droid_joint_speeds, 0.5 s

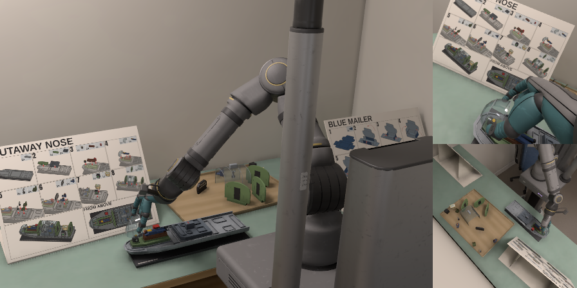R joints 11 37 61 129 60 -39 -30, 385 310 97, 1 42 -91, 100 -2 0, 31, tips 13 8 105, 13 66 105, 5 37 53. Torso joints 576. Base. Camera -663 618 710, 84 -43 -34, -45 -89 2

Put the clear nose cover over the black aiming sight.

[-0.07, 0.11, -0.08, -0.01, -0.14, -0.06, 0.08, 0.81, 0.000, 0.000, 0.000, 0.000, 0.000, 0.000, 0.000, 0.000, 0.000, 0.000, 0.000, 0.000, 0.000]
